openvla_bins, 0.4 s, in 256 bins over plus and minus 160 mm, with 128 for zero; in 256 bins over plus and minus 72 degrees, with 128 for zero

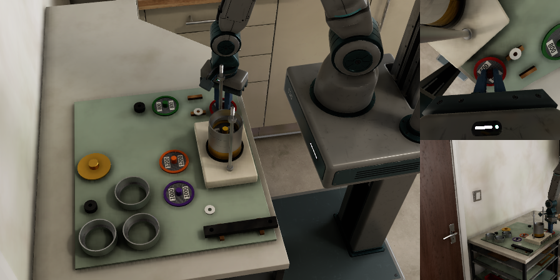R 34 -93 1418, -1 65 76, -90 -33 27, 13. Base. Camera 1059, 0 -65 -76

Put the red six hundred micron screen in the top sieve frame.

128 85 79 128 128 128 0 128 128 128
